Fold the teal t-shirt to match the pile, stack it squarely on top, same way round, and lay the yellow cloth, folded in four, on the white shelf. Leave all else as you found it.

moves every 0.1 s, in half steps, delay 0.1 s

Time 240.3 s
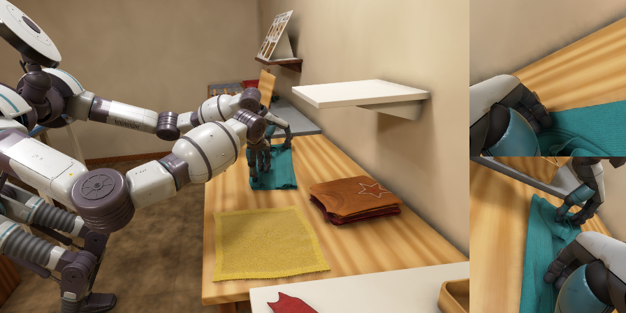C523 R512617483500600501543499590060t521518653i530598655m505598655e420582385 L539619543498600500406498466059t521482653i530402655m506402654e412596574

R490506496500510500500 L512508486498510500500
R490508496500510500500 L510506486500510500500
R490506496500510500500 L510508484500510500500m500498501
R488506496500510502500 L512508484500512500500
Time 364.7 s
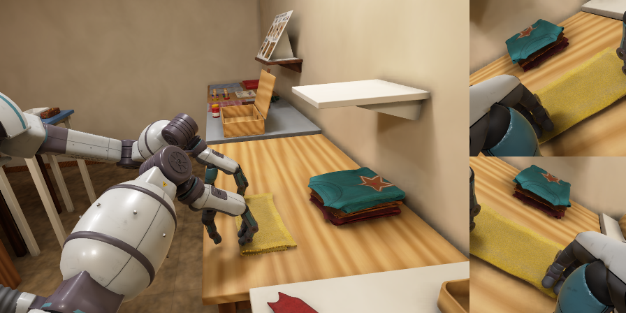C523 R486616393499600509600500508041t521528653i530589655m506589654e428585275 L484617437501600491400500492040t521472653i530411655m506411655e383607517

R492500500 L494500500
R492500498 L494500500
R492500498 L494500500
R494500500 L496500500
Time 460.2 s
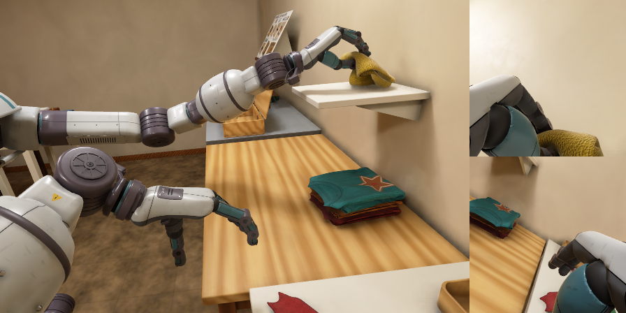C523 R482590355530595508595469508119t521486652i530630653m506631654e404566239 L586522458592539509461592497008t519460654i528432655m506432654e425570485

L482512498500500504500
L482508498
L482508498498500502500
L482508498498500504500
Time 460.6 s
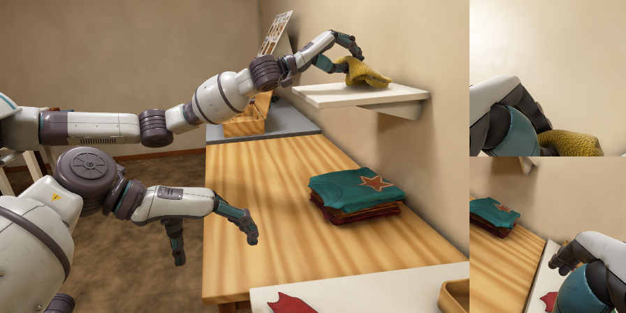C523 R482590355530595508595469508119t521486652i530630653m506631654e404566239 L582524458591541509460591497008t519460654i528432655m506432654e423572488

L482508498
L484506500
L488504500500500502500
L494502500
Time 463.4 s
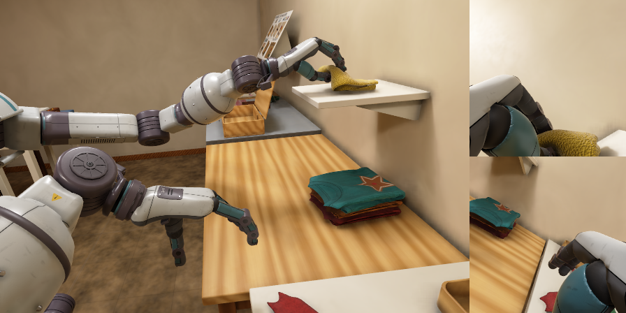C523 R482590355530595508595469508119t521486652i530630653m506631654e404566239 L569530454587549507451587497008t519460654i528432654m506432654e417574498

L490502498500500506500
L490504498500500506500
L490502498500500506500
L492504498500500506500
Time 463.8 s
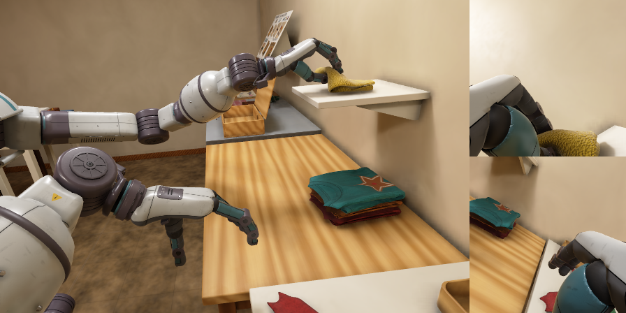C523 R482590355530595508595469508119t521486652i530630653m506631654e404566239 L567530454585552507448585496008t519460654i528432654m506432654e416574500

L492504498500500506500
L490504498500500506500
L490504498498500506500
L490504498498500506500
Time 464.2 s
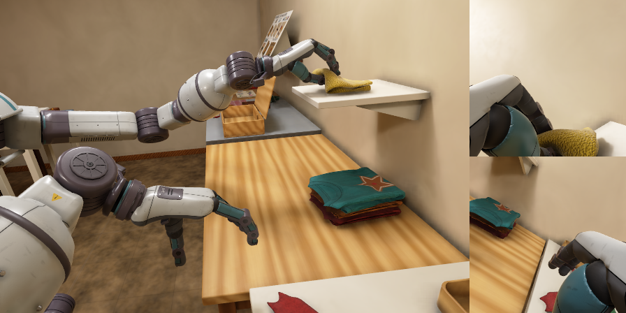C523 R482590355530595508595469508119t521486652i530630653m506631654e404566239 L564532453583556507444583496007t519460654i528432654m506432654e415573501

L492504498500500506500
L492504500500500506500
L490506500500500506500
L490506500500500506500
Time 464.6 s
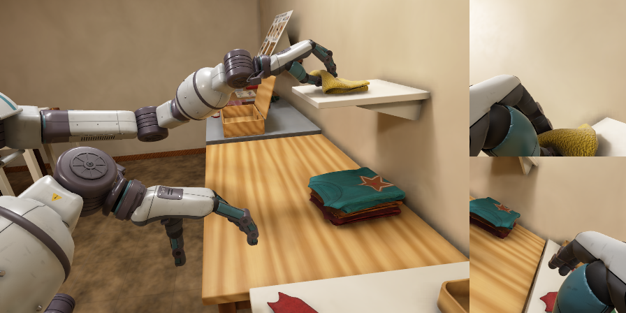C523 R482590355530595508595469508119t521486652i530630653m506631654e404566239 L562533453580559507441580495007t519460654i528432654m506432654e415572502

L492504498500500506500
hold
hold
L500500500
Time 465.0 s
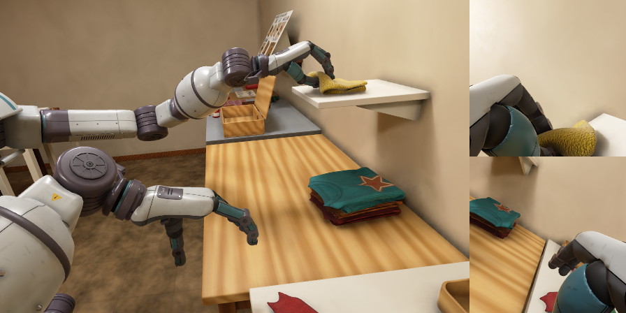C523 R482590355530595508595469508119t521486652i530630653m506631654e404566239 L561534453578562507439579495007t519460654i528432654m506432654e414571503

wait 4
L504500500498500504500
L508500502
L508500500500500506500
L508500500500500506500
L510498502500500506500
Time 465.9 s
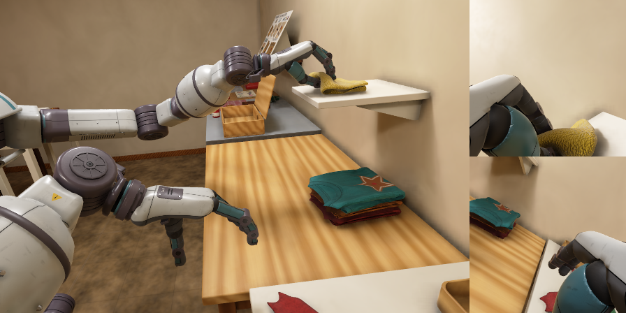C523 R482590355530595508595469508119t521486652i530630653m506631654e404566239 L562534453577564506436577495007t519460654i528432654m506432654e415570502

L510500502498502508500
L510500502498502508500
L510500502500500508500
L510500500500500508500e506478496
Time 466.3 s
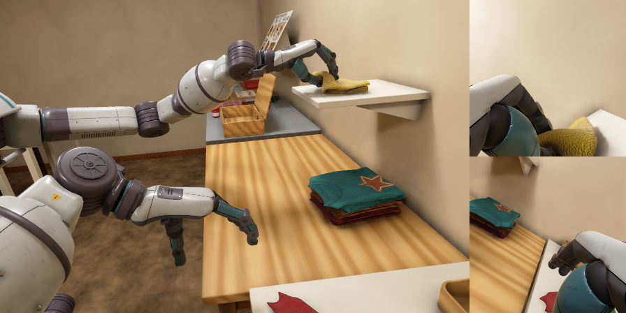C523 R482590355530595508595469508119t521486652i530630653m506631654e404566239 L564534453574568505433574495007t519460654i528433654m506432654e417567501

L512500500498500510500
L512500502498502514500
L512498502500502516500
L512498502500500514500
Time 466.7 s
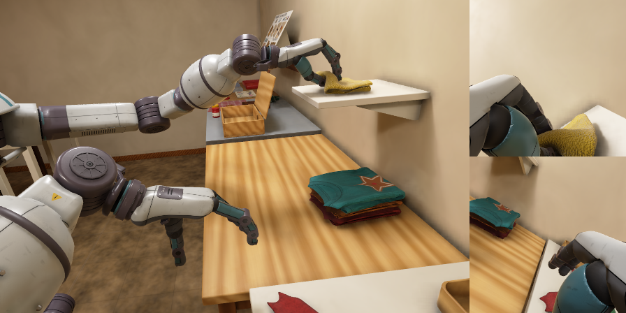C523 R482590355530595508595469508119t521486652i530630653m506631654e404566239 L566534453568573504427568495007t519460654i528433654m506432654e419562500

L510498502498500514500
L510500502498502514500
L508498500500502512500
L508500500500500512500
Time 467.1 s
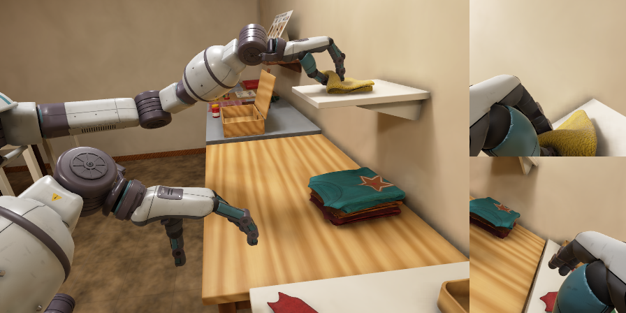C523 R482590355530595508595469508119t521486652i530630653m506631654e404566239 L568534454560580503420560495007t519460654i528433654m506433654e421556496

L508500502500500510500
L506498502500500508500
L504500500500500506500
hold
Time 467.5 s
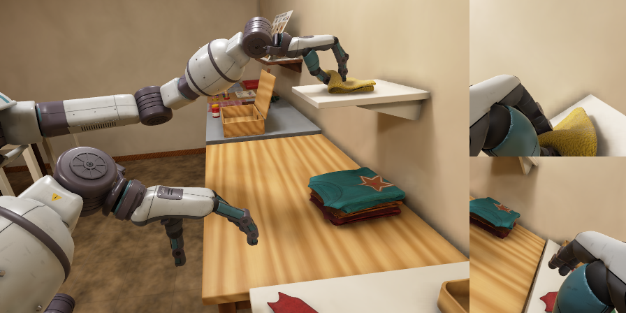C523 R482590355530595508595469508119t521486652i530630653m506631654e404566239 L570534454554584503416555495007t519460654i528433654m506433654e423553493

L500500500500500502500
hold
hold
hold
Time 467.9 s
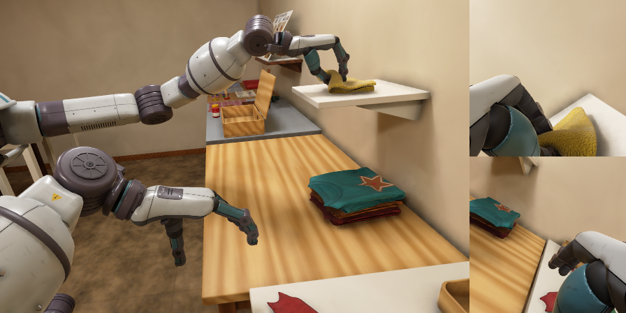C523 R482590355530595508595469508119t521486652i530630653m506631654e404566239 L570534454553585503416553495007t520460654i528433654m506433654e424552493

Lt504473491i501514495m500506498
L502498500t503482495i501507497m500502499
Lt502495498i501496500m500494500
L500496500t501495499i500496500m500496500
Lt502498499i500493500m500494500
L500496500t502497500
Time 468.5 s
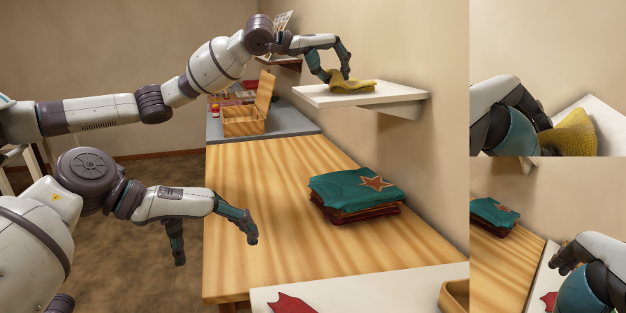C523 R482590355530595508595469508119t521486652i530630653m506631654e404566239 L570534454553585503415553495013t520461654i530427655m506427654e424551492

L500496500t502500499i500494499m500493500
L500496500t501499499i500497500m500496501
L500498500500500502500t501503499i500495500m500494500
L498498500m500499500
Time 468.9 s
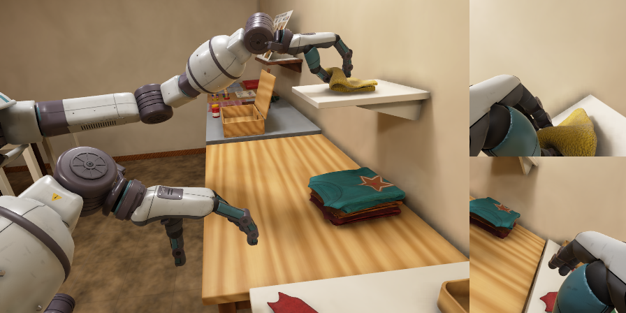C523 R482590355530595508595469508119t521486652i530630653m506631654e404566239 L570533454553585503415553495019t522461653i530421654m506421655e424551492

L498496500500500502500t501506500i499494500m500497500
L498496500500500504500t500504500i500499500m500499500
L498496500t499506500i500497500m500496500
L496498500498500502500t499502500i501500500m500498500
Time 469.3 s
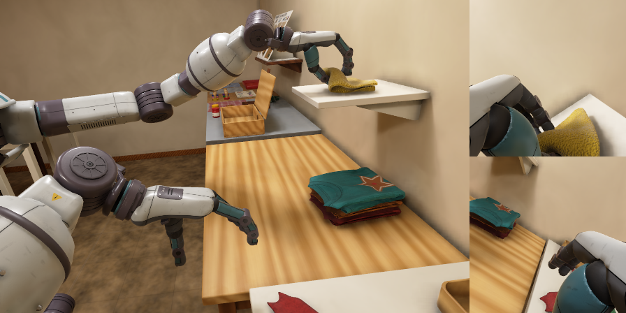C523 R482590355530595508595469508119t521486652i530630653m506631654e404566239 L569532454551586503414551495029t522466653i530416655m506418655e424550492

L496498500498500502500t499505500i500496500m500495500
L496498500500500502500t500501500i500499500m500498500
L496498500500500502500t500504500i500496500m500495500
L494498500500500504500t500501500i500499500m500498500
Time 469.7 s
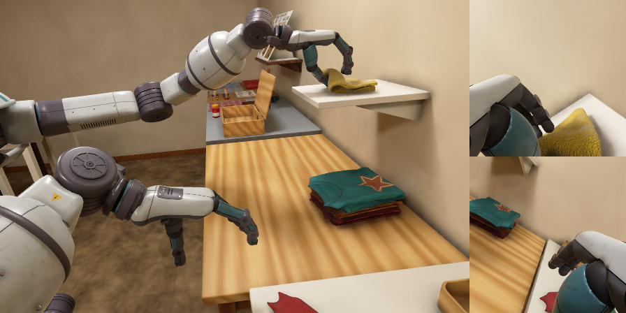C523 R482590355530595508595469508119t521486652i530630653m506631654e404566239 L569532454550587502414550495036t521470653i530414655m506414655e424549492

L494496500t500505500i500496500m500495500
L494496498500500502500t500502500i500499500m500499500
L494496500500500502500t500505500i500496500m500496500
L492496500500500502500t500501500i500498500m500499500
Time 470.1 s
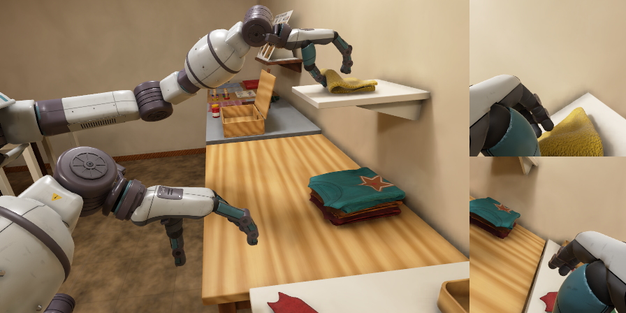C523 R482590355530595508595469508119t521486652i530630653m506631654e404566239 L567531454548588502412548495043t521474653i530411655m506410655e424548492

L492496500500500502500t500504500i500495500m500496500e498490506
L492498498500500502500t500507500i500493500m500494500
L490496498500500502500t500510500i500491500m500490500
L490500498t500511500i500490500m500489500
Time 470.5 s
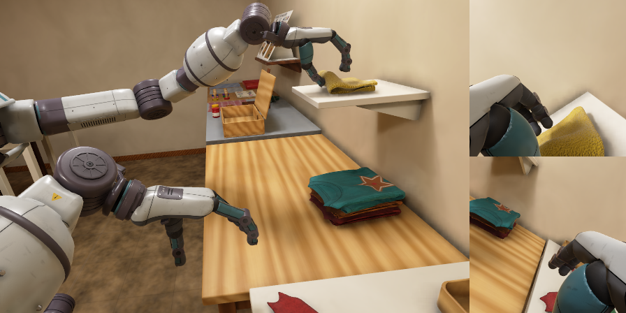C523 R482590355530595508595469508119t521486652i530630653m506631654e404566239 L565531453547588502412547495055t521480653i530404655m506404655e424547493

L488500500500500502500i500492500
L486500498
L486498498500500502500t501502500
L484498500500500504500
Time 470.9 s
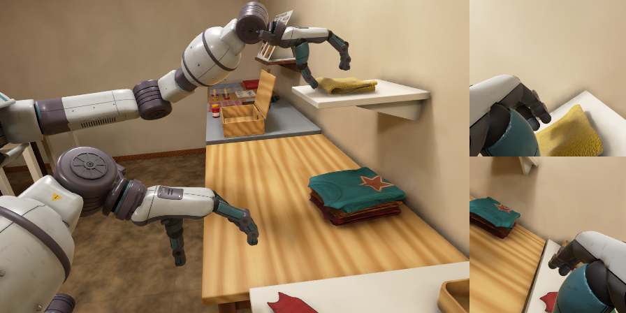C523 R482590355530595508595469508119t521486652i530630653m506631654e404566239 L563530453546589503411546495073t521488653i530395655m506395655e423548495

L484498500
L484498498500500502500
L482498498500500504500
L482494498500502504500
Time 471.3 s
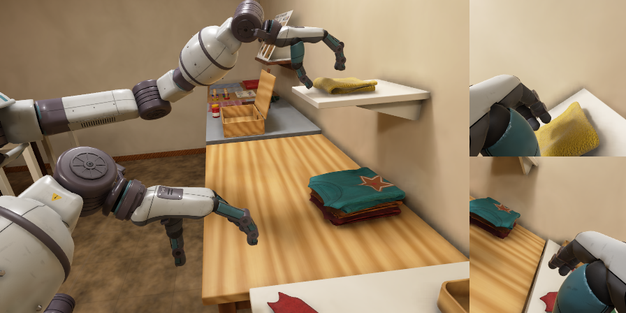C523 R482590355530595508595469508119t521486652i530630653m506631654e404566239 L559530453544590503411545495074t522489653i530395655m506395655e422548496

L484490500500502506500
L484486504500502508500
L484480508498502508500
L484478510498500506500
